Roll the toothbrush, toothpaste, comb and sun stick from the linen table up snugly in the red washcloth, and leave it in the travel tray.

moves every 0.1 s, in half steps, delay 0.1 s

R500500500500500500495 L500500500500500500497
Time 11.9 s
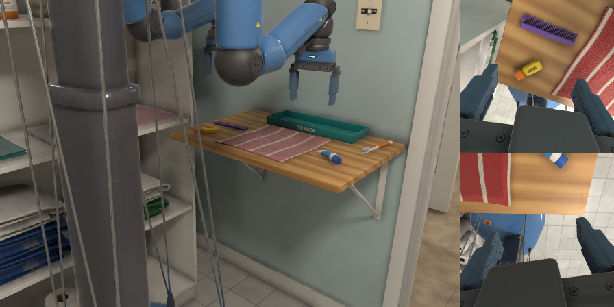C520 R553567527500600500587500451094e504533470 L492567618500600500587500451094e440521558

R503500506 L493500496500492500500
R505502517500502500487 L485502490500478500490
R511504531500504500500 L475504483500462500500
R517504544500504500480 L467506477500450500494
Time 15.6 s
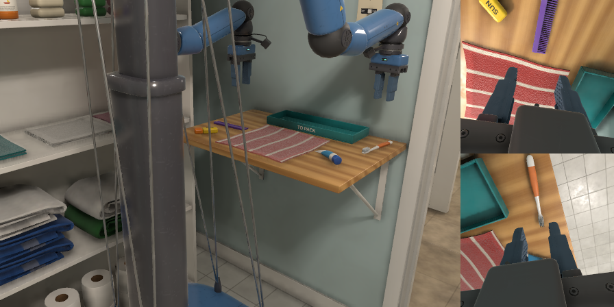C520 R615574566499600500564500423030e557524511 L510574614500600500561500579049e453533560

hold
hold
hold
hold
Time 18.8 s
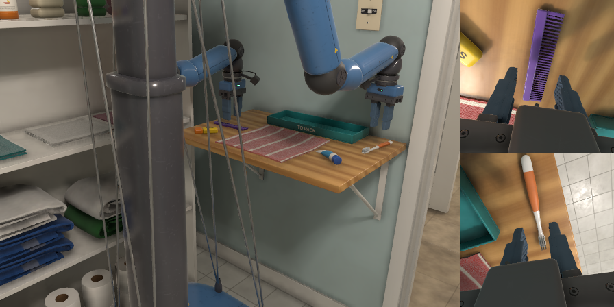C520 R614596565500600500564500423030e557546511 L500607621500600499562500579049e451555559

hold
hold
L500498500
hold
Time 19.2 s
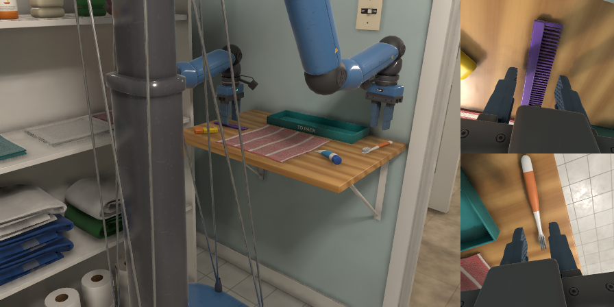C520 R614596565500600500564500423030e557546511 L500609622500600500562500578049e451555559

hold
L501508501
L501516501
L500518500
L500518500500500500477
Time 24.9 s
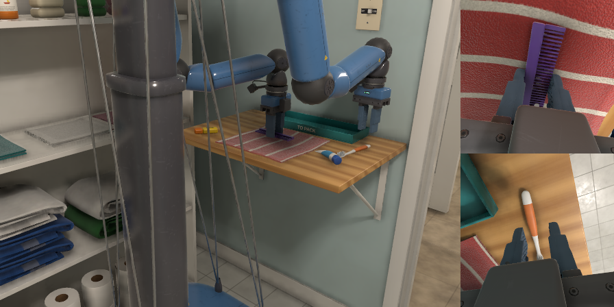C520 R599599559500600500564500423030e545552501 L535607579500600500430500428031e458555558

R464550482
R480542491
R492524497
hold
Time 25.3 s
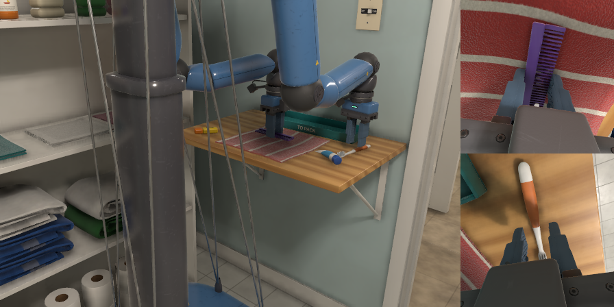C520 R594607557500600500564500423030e540554497 L535607579500600500430500428031e458555557

hold
hold
hold
R500512500 L499508501
R500524503501502499500 L498518504500502500500
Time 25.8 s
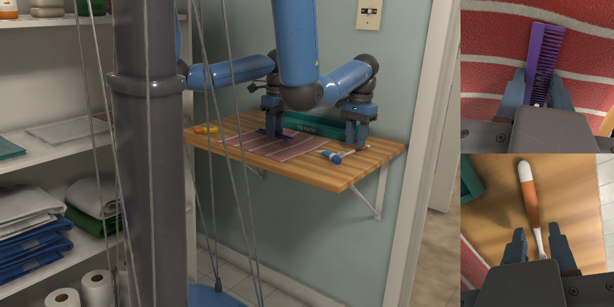C520 R594608557500600500564500423030e541554497 L535607579500600500430500428031e458555557

R500526503 L500522503
R500522500500502500477 L500520500500500500510
R500514500 L500510500500500500506
R500504500
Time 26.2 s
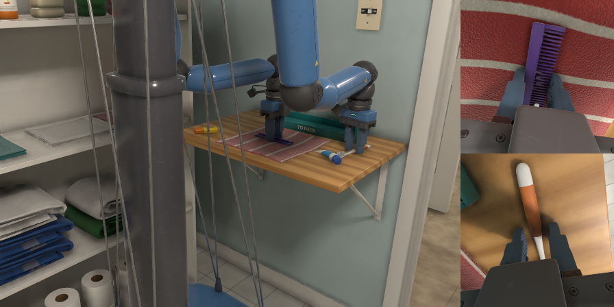C520 R594613557500600500562500422030e540553497 L535612579500600500430500429031e458555558

L499502499
hold
hold
R499498501 L500498500
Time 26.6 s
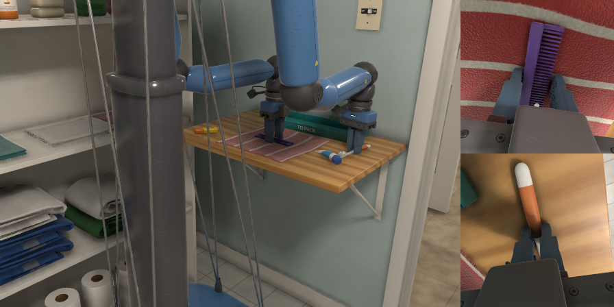C520 R594613557501600500562500422012e540554497 L535612579500600500430500429037e458555557

R499478501 L500480500
R500454500 L497460503500498500500
R494440500500496500500 L479450509500488500500
R484440504501488499500 L456452517500476500503
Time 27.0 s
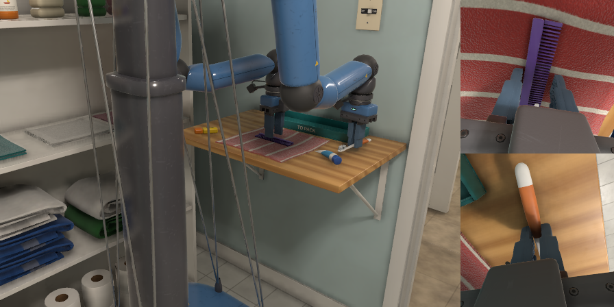C520 R593605557501600501563500423012e540554497 L533605580500600500433500426037e457555557

R463456508503468497500 L433460526500466500500
R443476513503450494500 L417470532500458500505
R430486517503442492500 L412480535500454500500
R426490518503438492500 L410486536501452501507
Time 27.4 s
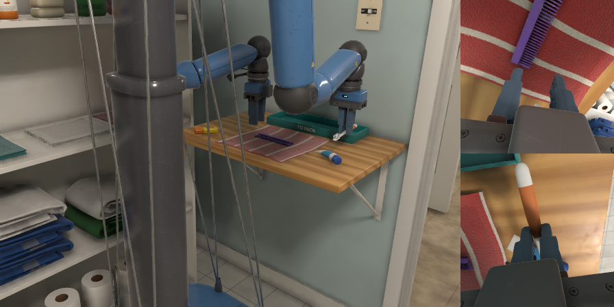C520 R582598560504600504585498448012e535555493 L516597587501600500458500409042e445556553

R425492517502438493500 L407494536501452501500
R428494517502440493500 L407500536500454500500
R428498517502440490500 L407504536501454501500
R428500517500438489500 L410506536501454501503
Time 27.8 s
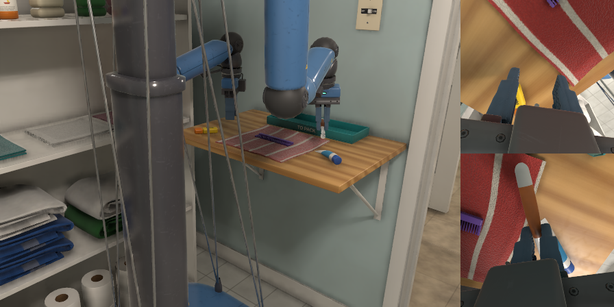C520 R565596564509599508599491493012e530556488 L495597595501600500493500400044e435554544

R425502517497438489500 L414518535501460501500
R425502520499440490500 L424532531501466501500
R423504518500440489500 L447542520500478503500
R425504520500442489500 L470544512501490501500
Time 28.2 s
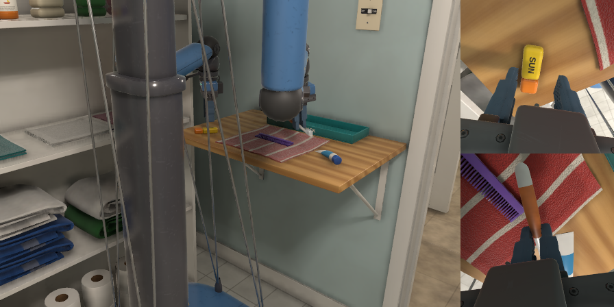C520 R548597568514598512590482540012e528556484 L480603601500600500519500402047e434553536

R429514518499446490500 L489528505500496500500
R436528514497452491500 L497508503
R455540510500470494500
R472544508501486499500 L500500500
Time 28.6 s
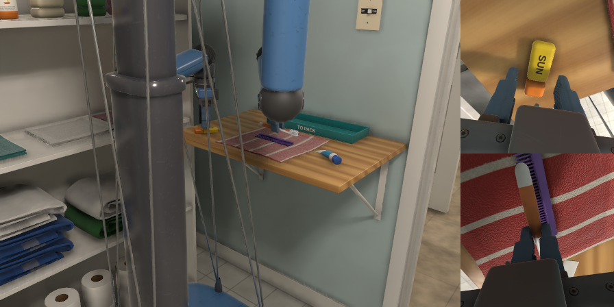C520 R535603571516597516570477568012e527556483 L478606602500600500521499402047e435553535

R486530503
R497508500500500500500
hold
R500498500500500500500
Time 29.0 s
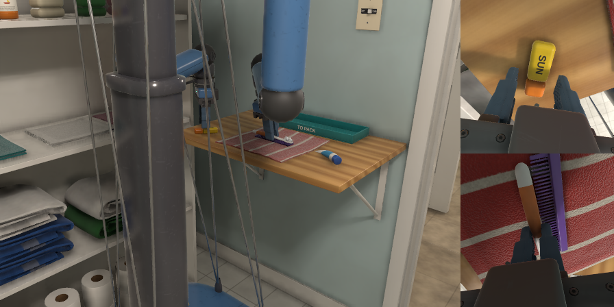C520 R533607572516597517568477569012e527556482 L478606602500600500521500402047e435553535

R500502500 L500502500
R501508501 L506510500
R503514500 L508518500501502501500
R501516499497500500500 L506524500
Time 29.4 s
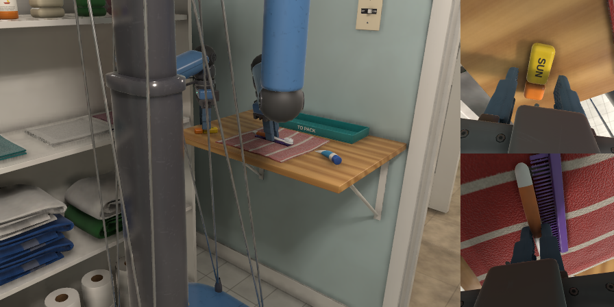C520 R533608572516597517568477569012e527556482 L479609602500600500520500402047e434553536

R500516500497500500510 L503524500500500500475
R500510500500500500506 L500514500
hold
hold
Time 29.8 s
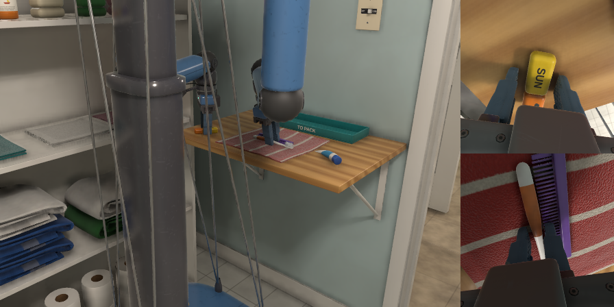C520 R533611572516597516568478570022e527556483 L479612602500600500520500402047e435553536

hold
R500500500
hold
hold
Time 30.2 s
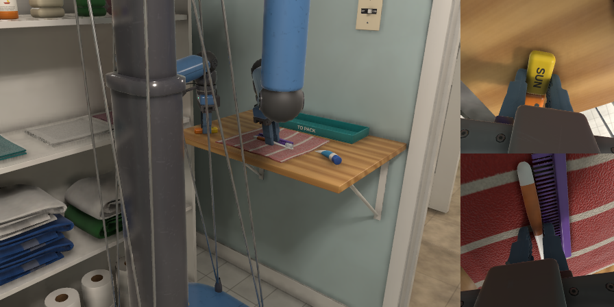C520 R533611572516597516568478570018e527556483 L479612602500600500520500402027e435553536

R500496500 L500496500500500500494
R500480500 L500478500
R501462499500502500504 L504458499500502500500
R516452490500508503500 L519450493500512500500
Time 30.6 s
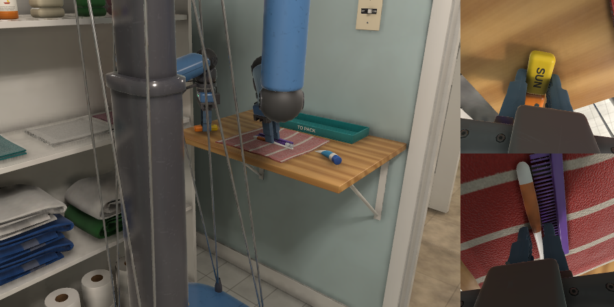C520 R533606572516597516569478569018e527556483 L479607602500600500519500402027e434553536

R534452478498514507511 L537450489500526500500
R554460464496522510500 L561458483500542500500
R569472456494528511509 L581466478500552500500
R575484451494532511500 L585478476500554500500
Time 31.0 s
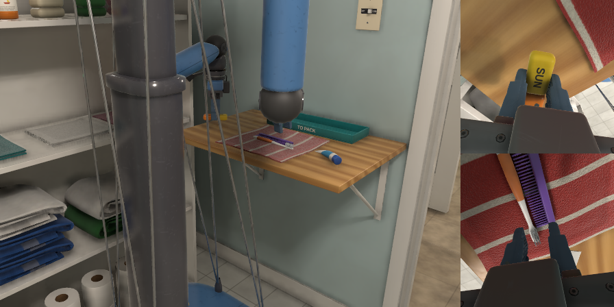C520 R544597564511599511580485558036e527556480 L492598598499600501490501401027e436554544

R576492449491534511508 L582490479499556499500
R576498449491534511500 L584498478497558500500
R576504452493534510506 L585504476499556501500
R573516452491530508500 L581512478500552500500
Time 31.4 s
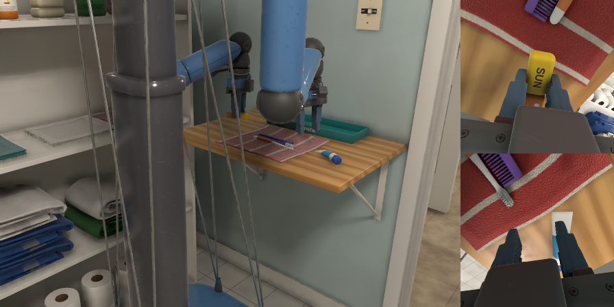C520 R561597553504600504593495535050e526556480 L511597593499600501448500414027e445556553

R566528456493526507500 L573520480500546497500
R546538470496516504500 L553530486499530499500
R524538485499506501500 L531536492499512499500
R509524495 L513524496
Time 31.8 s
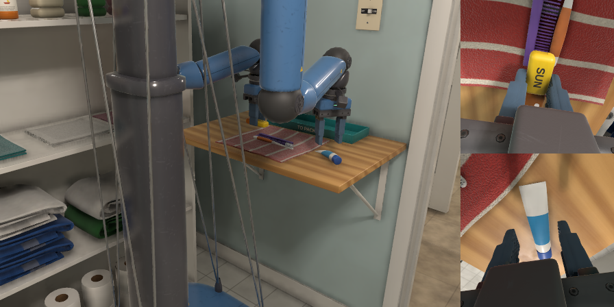C520 R572604546499600500597501523050e527556481 L523603590499600500430500429027e452556556

hold
R500500500
hold
L500500500
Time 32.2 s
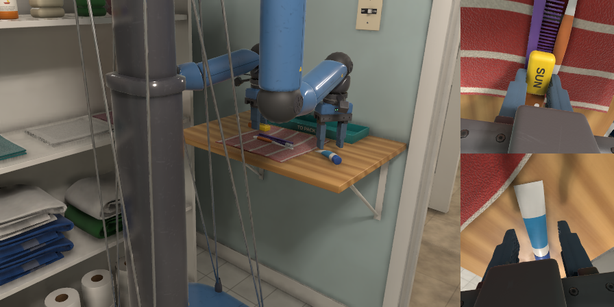C520 R572605546500600500597500523050e526556481 L524604590500600500430500429027e451556556

hold
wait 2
R500498500
hold
hold
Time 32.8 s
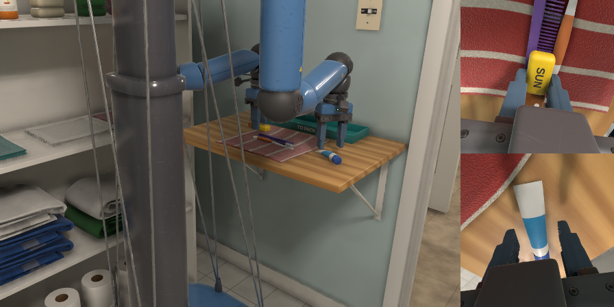C520 R572605546500600500597500523050e526556481 L524604590500600500430500429027e451556556

hold
R499514501 L501508501
R496528501499502499500 L500516503
R497532500 L499518501
R497530500500500500474 L500516500500500500510
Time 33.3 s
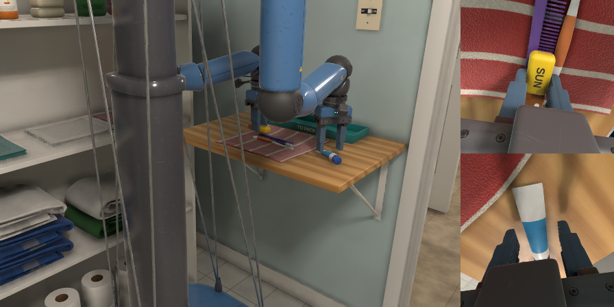C520 R572609546500600500597500522050e526556481 L524607590500600500430500429027e451556556

R499518499 L500510500500500500506
hold
hold
hold
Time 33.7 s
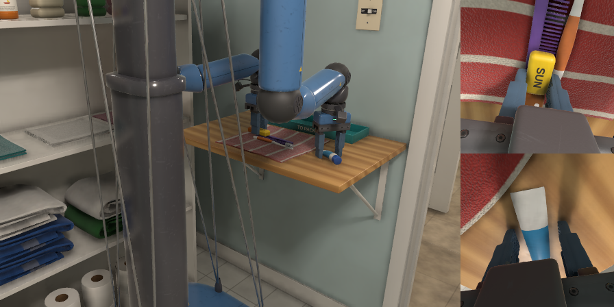C520 R572612546500600500597500522042e526556481 L524609590500600500430500429037e451556556

hold
hold
hold
R500496500500500500492 L500496500
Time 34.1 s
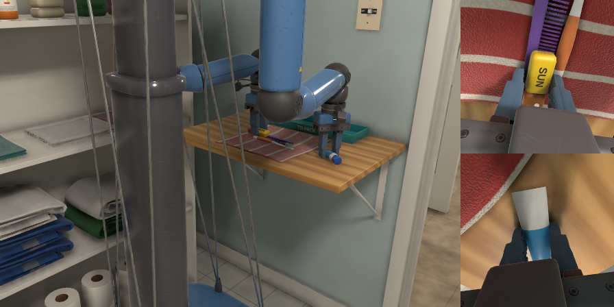C520 R572612546500600500597500522031e526556481 L524609590500600500430500429033e451556556

R500478500 L500480500
R497458503 L497462497
R483446514500492500500 L486452488501500499500
R465444528500480500500 L469452477503500497496
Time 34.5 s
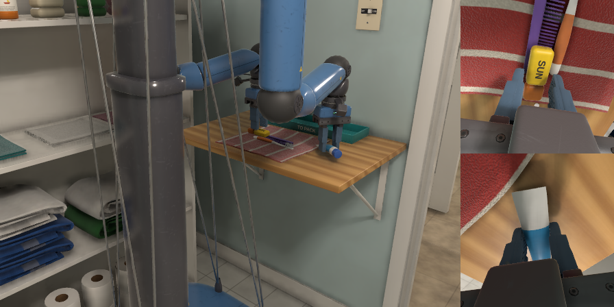C520 R570604548500600500597500525030e527556481 L522601589500600501430501429033e450556556

R450452543500470500500 L447466465504500496500
R435464554499464501500 L432482455504500496494
R427480559499460501500 L427498450504500496500
R425496564501456501500 L429506452504500496500
